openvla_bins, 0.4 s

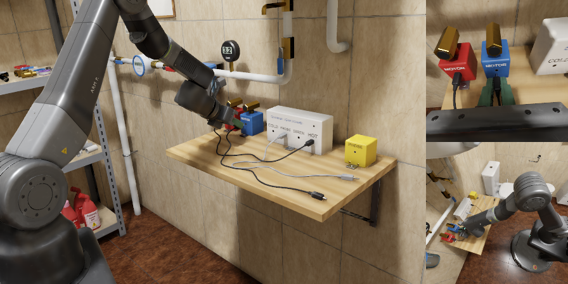R 81 -59 1207, 65 31 69, 66 21 -72, 12. Base. Camera 445, -8 -93 -37

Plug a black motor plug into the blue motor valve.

130 127 129 128 128 128 0 128 128 128
